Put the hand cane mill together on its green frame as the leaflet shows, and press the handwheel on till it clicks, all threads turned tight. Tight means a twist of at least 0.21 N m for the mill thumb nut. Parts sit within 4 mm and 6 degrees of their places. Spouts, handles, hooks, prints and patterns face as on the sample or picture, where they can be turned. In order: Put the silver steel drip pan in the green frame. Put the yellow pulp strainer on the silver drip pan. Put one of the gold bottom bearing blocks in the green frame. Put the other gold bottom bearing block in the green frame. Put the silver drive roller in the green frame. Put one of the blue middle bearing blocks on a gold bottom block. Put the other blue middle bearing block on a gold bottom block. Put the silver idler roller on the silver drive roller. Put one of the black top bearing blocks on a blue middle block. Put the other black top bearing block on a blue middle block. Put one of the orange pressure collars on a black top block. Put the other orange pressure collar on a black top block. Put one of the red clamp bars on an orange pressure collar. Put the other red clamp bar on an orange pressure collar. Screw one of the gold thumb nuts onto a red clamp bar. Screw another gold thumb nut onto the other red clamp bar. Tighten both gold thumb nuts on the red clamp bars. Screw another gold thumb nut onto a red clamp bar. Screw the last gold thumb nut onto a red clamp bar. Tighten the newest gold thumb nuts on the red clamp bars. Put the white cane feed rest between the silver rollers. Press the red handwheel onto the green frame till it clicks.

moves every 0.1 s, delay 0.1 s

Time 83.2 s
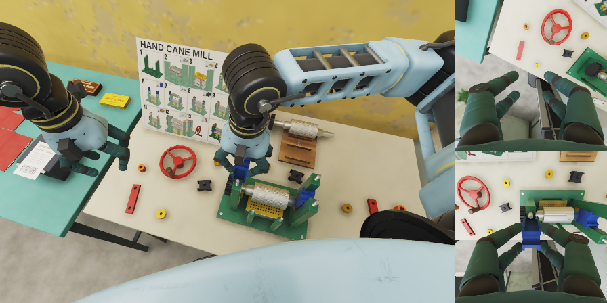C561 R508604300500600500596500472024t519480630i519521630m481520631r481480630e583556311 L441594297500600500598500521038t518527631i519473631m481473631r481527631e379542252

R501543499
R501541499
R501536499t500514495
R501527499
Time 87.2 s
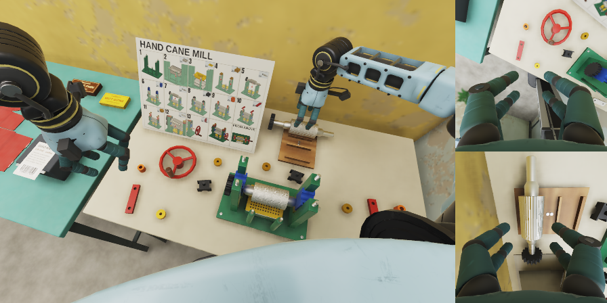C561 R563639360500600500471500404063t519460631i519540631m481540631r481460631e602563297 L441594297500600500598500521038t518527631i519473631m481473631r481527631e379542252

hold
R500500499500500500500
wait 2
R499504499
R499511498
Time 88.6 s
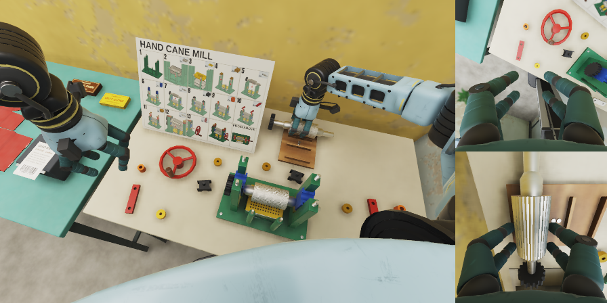C561 R562652360500600500472500404049t519468631i519533631m481533631r481467631e598568298 L441594297500600500598500521038t518527631i519473631m481473631r481527631e379542252

Rt500530490i500456480m500456481r500543481
R500501499t500528490
Ri500457480
hold
hold
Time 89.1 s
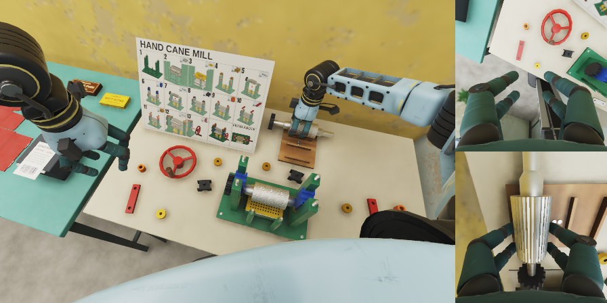C561 R562653360500600500472500404045t519470630i519531631m481531630r481470630e598569299 L441594297500600500598500521038t518527631i519473631m481473631r481527631e379542252

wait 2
R500499499
R500494499
R500486499
R500468499
R499449499
R498435498
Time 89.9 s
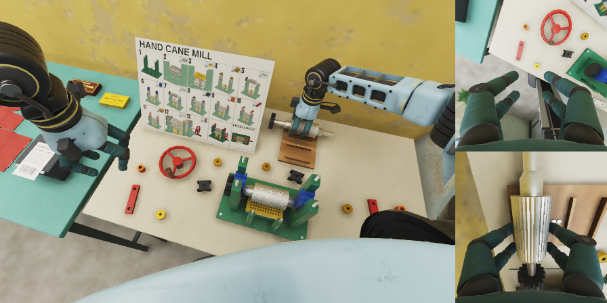C561 R562651359500600500472500404045t519470630i519531631m481531630r481470630e599567297 L440594297500600500598500521038t518527631i519473631m481473631r481527631e378542251

R498427498
R499437498
R499452499 L499500498
R499472499
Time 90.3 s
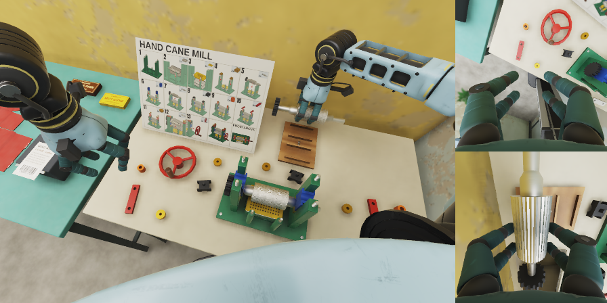C561 R562631360500600501472501404045t519470630i519531631m481531630r481470630e603561296 L440594297500600500598500521038t518527631i519473631m481473631r481527631e378542252

R499483500
hold
hold
R499496497
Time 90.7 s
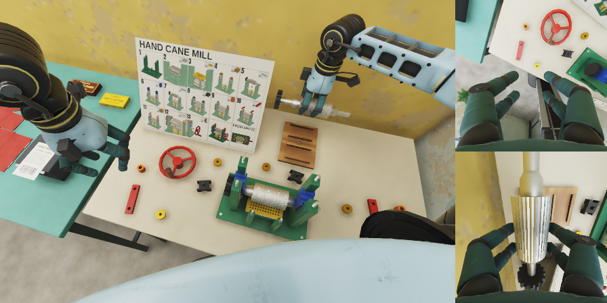C561 R562625360499600500472500404045t519470630i519531631m481531630r481470630e604559295 L441594297500600500598500521038t518527631i519473631m481473631r481527631e378542251

hold
R499497498
R499496498500500499500 B500501496
B498503486
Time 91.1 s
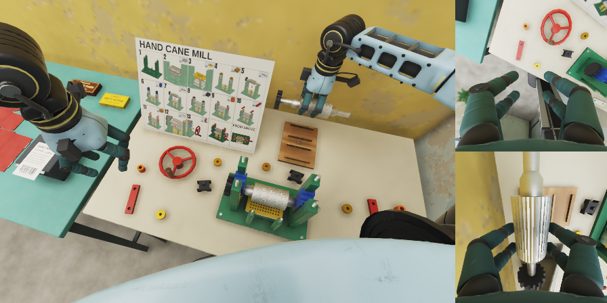C561 R562625360499600500472500404045t519470630i519531631m481531630r481470630e604559295 L441594297500600500598500521038t518527631i519473631m481473631r481527631e378542251

B497507472
B495510457
B494513444
B493516435
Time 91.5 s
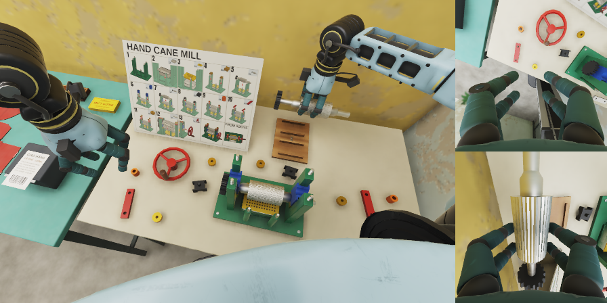C561 R562626359500600500472500404045t519470630i519531631m481531630r481470630e604559295 L440594297500600500598500521038t518527631i519473631m481473631r481527631e378542251

B493517430
B493518427
B493517428
B494516432
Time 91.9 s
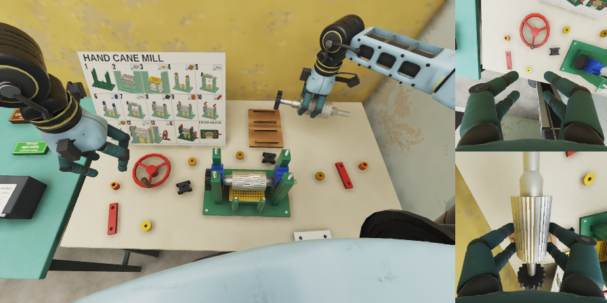C561 R562626360500600500472500404045t519470630i519531631m481531630r481470630e604559295 L440594297500600500598500521038t518527631i519473631m481473631r481527631e378542251

B494514440
B495512450
B496509463
B498506477
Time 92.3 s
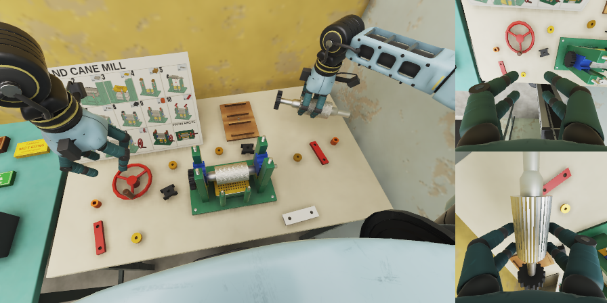C561 R562626360500600500472500404045t519470630i519531631m481531630r481470630e604559295 L440594297500600500598500521038t518527631i519473631m481473631r481527631e378542252

hold
hold
hold
hold
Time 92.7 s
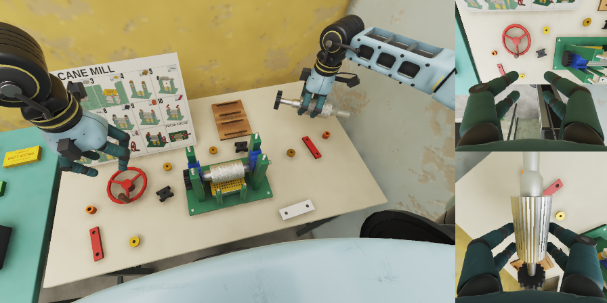C561 R562626360500600500472500404045t519470630i519531631m481531630r481470630e604559296 L441594297500600500598500521038t518527631i519473631m481473631r481527631e379542252

hold
hold
hold
hold
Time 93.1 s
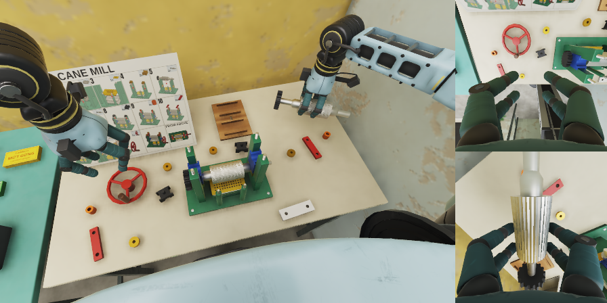C561 R562626360500600500472500404045t519470630i519531631m481531630r481470630e604559295 L440594297500600500598500521038t518527631i519473631m481473631r481527631e378542251

R498488498
R497479496
R491463492500498500500
R483450486500496500500
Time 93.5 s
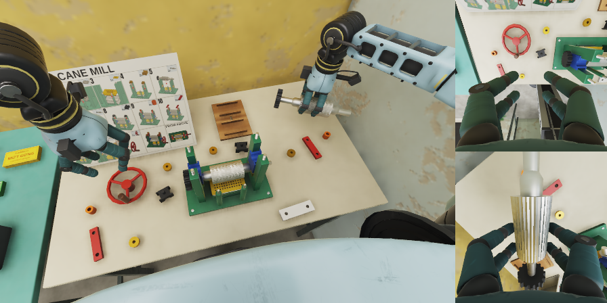C561 R562623359500600500472500404045t519470630i519531631m481531630r481470630e604559295 L440594297500600500598500521038t518527631i519473631m481473631r481527631e378542251

R470444476500494500500
R457445467500491499500
R446453458500489499500
R440459453500487499500
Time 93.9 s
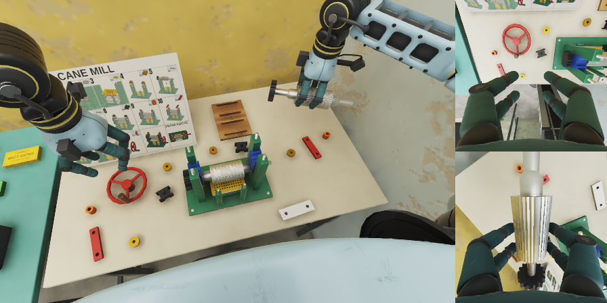C561 R552607352500600500479500402045t519470630i519531631m481531630r481470630e604555295 L440594297500600500598500521038t518527631i519473631m481473631r481527631e378542251

R437467451500487500500
R435472449499486500500
R434476449499486500500t500526492m500457480e469495525
R434477448499486500500e460494528
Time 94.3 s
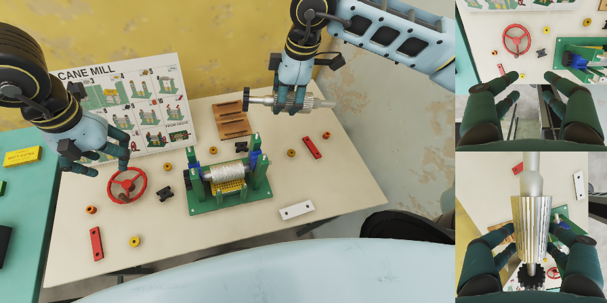C561 R532597337500600501494501400045t519470630i519531631m481531630r481470630e600554300 L441594297500600500598500521038t518527631i519473631m481473631r481527631e379542252

R434478448499486500500e455493528
R434480448499486500500e449494527 Le501500501
R436490450499486500500e444497525
R441502453499487500500e446502519
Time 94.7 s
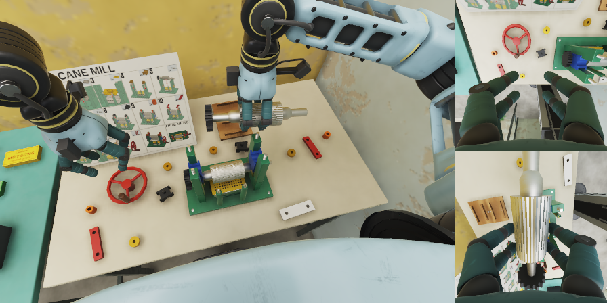C561 R513592324501600501507501400045t519470630i519531631m481531630r481470630e586552309 L441594297500600500598500521038t518527631i519473631m481473631r481527631e379541252

R455517464500490500500e458507513
R471525475500493501500e473512506
R486526486e488513502
R495519493e495511500
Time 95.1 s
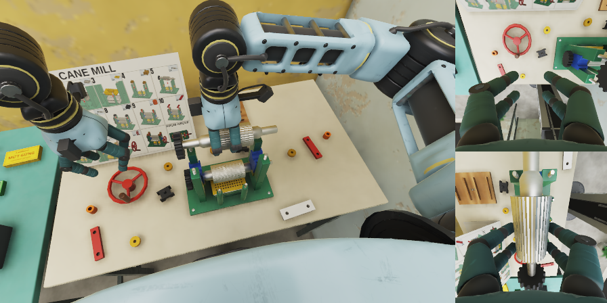C561 R496598311501600501520500402045t519470630i519531631m481531630r481470630e572554315 L441594297500600500598500521038t518527631i519473631m481473631r481527631e379542252

R500511496e500504500
hold
R500498498
hold
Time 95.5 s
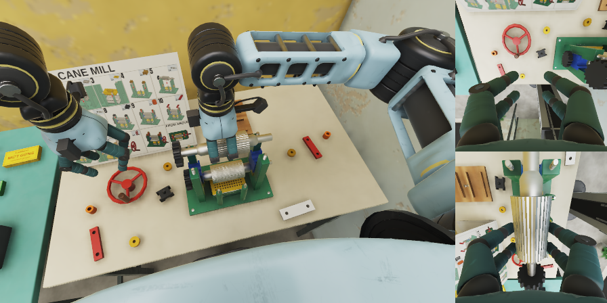C561 R495602310500600500521500402045t519470630i519531631m481531630r481470630e571556315 L441594297500600500598500521038t518527631i519473631m481473631r481527631e379541252

hold
hold
R501501498500500499500
R501509497
R501521497500499499500
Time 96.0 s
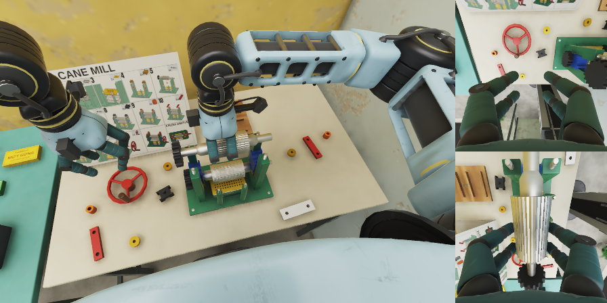C561 R495603310500600500521500402045t519470630i519531631m481531630r481470630e571556315 L441594297500600500598500521038t518527631i519473631m481473631r481527631e379541252

R500531497
R500534498
R501532498
R501524498
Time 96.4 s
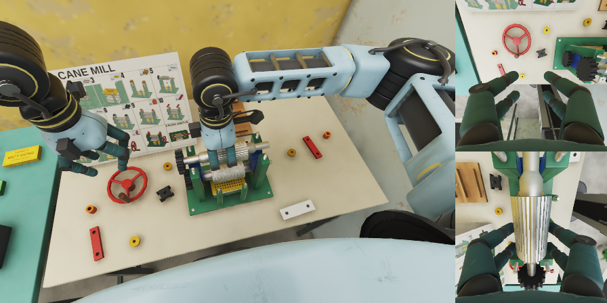C561 R495613310501600500522500402045t519470630i519531631m481531630r481470630e571560314 L441594297500600500598500521038t518527631i519473631m481473631r481527631e379541252

R501516498
R501510498
R501507499
R501506499
